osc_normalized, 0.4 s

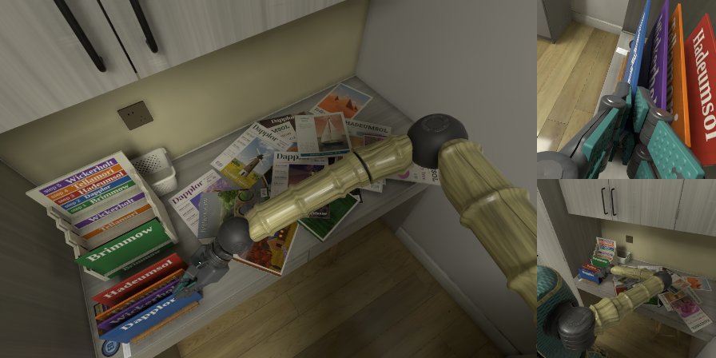R 625 231 137, -4 78 -62, 100 5 0, 4. Base. Camera 340 66 909, 52 -20 -83, -46 -89 -7

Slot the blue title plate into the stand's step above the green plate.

[0.002, 0.003, 0.300, 0.000, 0.000, 0.000, 1.00, 0.000, 0.000, 0.000]
